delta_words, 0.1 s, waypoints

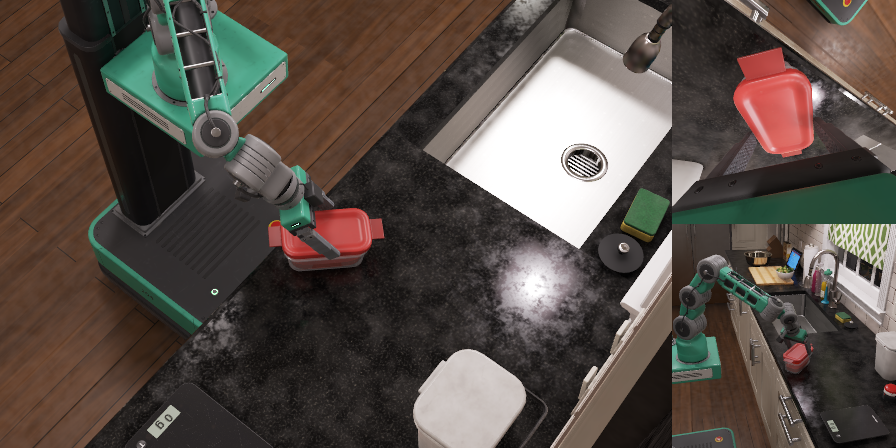R 11 1524 911, 49 87 4, -10 1 99, 97. Camera 2531, 1 86 52, 100 -2 0

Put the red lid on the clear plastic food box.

R right 3 down 5 away 4 tipnear 3 tipleft 1 close 10
